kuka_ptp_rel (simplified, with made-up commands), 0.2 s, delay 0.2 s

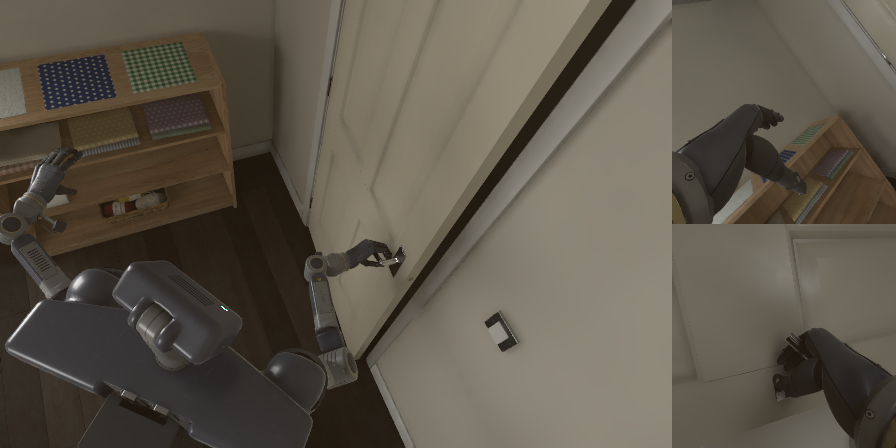R joints 24 34 -63 65 -58 -79 53, 619 -308 948, 20 -86 -47, 84 -10 54, 14, tips 15 33 125, 21 63 125, 4 59 124, -13 62 121, -27 64 109. L joints 92 33 -24 82 89 -64 -63, 418 610 1096, 76 7 -64, -64 -6 -76, 96, tips 15 12 123, 21 -106 124, 4 -106 125, -13 -107 122, -28 -104 102. Torso joints 651. Camera -106 -236 2247, 52 8 -85, 36 -92 13

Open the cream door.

R: PTP_REL {A1 -2.86, A2 -0.80, A3 1.29, A4 2.33, A5 -0.63, A6 -2.88, A7 5.97}
R: GRIP(16.3)
R: SET_middle({middle_x 0.6, middle_y 1.5, middle_z 0.7})
L: PTP_REL {A1 -0.11, A2 -0.06, A3 -0.05, A4 0.08, A5 -0.09, A6 0.13, A7 0.05}
